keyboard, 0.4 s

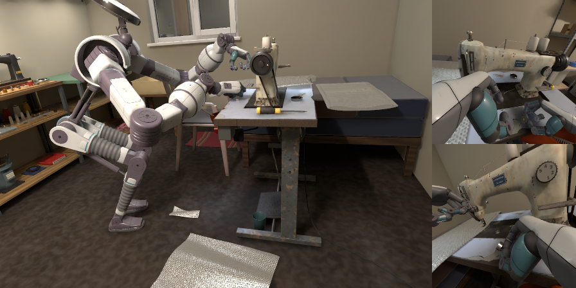R 88 361 1533, 27 63 73, 96 -17 -21, 0, tips 25 52 132, 28 68 134, 9 56 79. L 118 242 1642, -19 76 -62, -96 -1 27, 14, tips 24 -34 134, 26 -83 135, 9 -54 93. Base. Camera 1132, -3 39 92, 100 8 0

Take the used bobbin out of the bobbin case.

R> d2 s2 k8 q3 j1 L> x1
